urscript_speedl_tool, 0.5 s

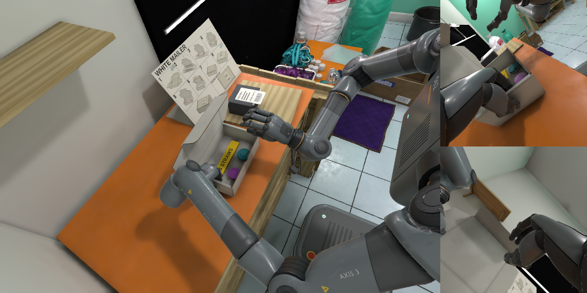R 8 576 476, -83 26 49, -32 -95 -4, 30, tips 17 23 124, 26 69 124, 6 70 125, -15 70 121. L -123 732 355, 6 99 10, -50 12 -86, 3, tips 17 -38 123, 24 -58 124, 6 -57 124, -14 -57 120. Camera 1641, -12 81 57, 99 14 0

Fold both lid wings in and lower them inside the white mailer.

speedl(in_tool([0.000, -0.001, -0.001, 0.00, 0.00, 0.00]), a=5) # right
rq_move(175) # right
set_thumb([0.000, 0.000, 0.000]) # right
set_index([0.000, 0.000, 0.000]) # right
set_middle([0.000, 0.000, 0.000]) # right
set_ring([0.000, 0.000, 0.000]) # right
speedl(in_tool([0.000, 0.000, 0.000, 0.00, 0.00, 0.00]), a=5) # left
rq_move(235) # left
set_thumb([-0.012, 0.074, 0.036]) # left
set_index([0.004, -0.051, 0.022]) # left
set_middle([0.000, -0.028, 0.012]) # left
set_ring([0.000, -0.013, 0.003]) # left
